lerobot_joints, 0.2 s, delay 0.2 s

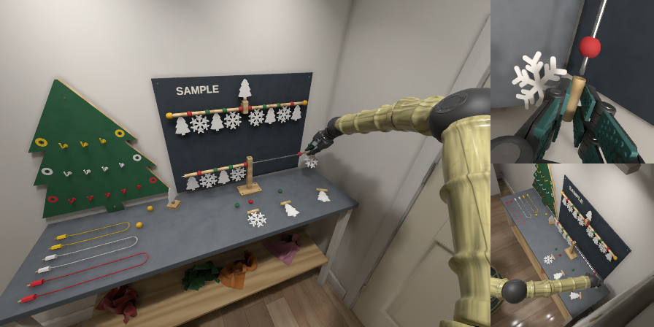R joints 123 32 19 63 -21 -31 65, 1046 -474 183, 58 15 -80, 78 19 59, 15. Torso joints 559. Base. Head -6 30. Camera 141 -10 653, 86 -9 -50, -10 -99 0
{"j1.pos": 122.9, "j2.pos": 32.4, "j3.pos": 19.4, "j4.pos": 63.0, "j5.pos": -20.7, "j6.pos": -31.2, "j7.pos": 64.7, "grip.pos": 13, "t1.pos": 559.5, "forward.pos": 0.0, "left.pos": 0.0, "turn_left.pos": 0.0, "pan.pos": -6.0, "tilt.pos": 30.2}

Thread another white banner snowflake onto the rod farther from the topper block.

{"j1.pos": 123.6, "j2.pos": 31.9, "j3.pos": 18.8, "j4.pos": 64.6, "j5.pos": -20.7, "j6.pos": -29.6, "j7.pos": 65.5, "grip.pos": 8, "t1.pos": 559.5, "forward.pos": 0.0, "left.pos": 0.0, "turn_left.pos": 0.0, "pan.pos": -6.1, "tilt.pos": 30.2}
